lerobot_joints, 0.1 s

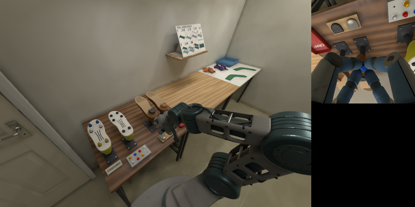R joints 88 -116 -17 135 17 32 -29, 409 -77 258, 52 0 -85, 61 70 37, 13, tips 0 -16 156, 16 0 156, 0 16 156, -16 0 157. Torso joints 581. Base. Camera 18 130 794, 71 -30 -64, -39 -92 0
{"j1.pos": 87.8, "j2.pos": -116.3, "j3.pos": -16.8, "j4.pos": 135.2, "j5.pos": 16.9, "j6.pos": 32.3, "j7.pos": -29.2, "grip.pos": 8, "thumb_x.pos": 0.0, "thumb_y.pos": -15.5, "thumb_z.pos": 156.1, "index_x.pos": 16.3, "index_y.pos": 0.0, "index_z.pos": 156.4, "middle_x.pos": 0.0, "middle_y.pos": 16.4, "middle_z.pos": 156.4, "ring_x.pos": -16.0, "ring_y.pos": 0.0, "ring_z.pos": 156.9, "t1.pos": 581.3, "forward.pos": 0.0, "left.pos": 0.0, "turn_left.pos": 0.0}

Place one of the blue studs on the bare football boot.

{"j1.pos": 87.8, "j2.pos": -116.3, "j3.pos": -16.8, "j4.pos": 135.2, "j5.pos": 16.9, "j6.pos": 32.3, "j7.pos": -29.2, "grip.pos": 6, "thumb_x.pos": 0.0, "thumb_y.pos": -14.6, "thumb_z.pos": 155.9, "index_x.pos": 12.8, "index_y.pos": -2.0, "index_z.pos": 155.1, "middle_x.pos": 1.0, "middle_y.pos": 14.2, "middle_z.pos": 155.2, "ring_x.pos": -15.1, "ring_y.pos": -1.0, "ring_z.pos": 156.2, "t1.pos": 581.3, "forward.pos": 8.8, "left.pos": 0.4, "turn_left.pos": 5.0}
